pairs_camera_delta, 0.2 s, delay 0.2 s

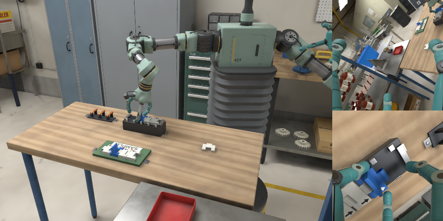R -140 19 1344, -27 81 51, -8 -55 83, 70, tips 0 -43 147, 37 21 146, -37 21 147. L 632 -270 1138, -87 32 -37, -40 -3 92, 142, tips 0 82 147, 71 -41 147, -71 -41 147. Base. Camera 1571, -1 -90 -43

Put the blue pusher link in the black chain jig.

R: position x=+0 y=-1 z=+2 grip=-1 thumb thumb_x=+0 thumb_y=+0 thumb_z=+0 index index_x=+0 index_y=+0 index_z=+0 middle middle_x=+0 middle_y=+0 middle_z=+0 | L: rotation rx=-0.1 ry=+0.0 rz=+0.0 | base forward=+0 left=+0 turn_left=+0.0
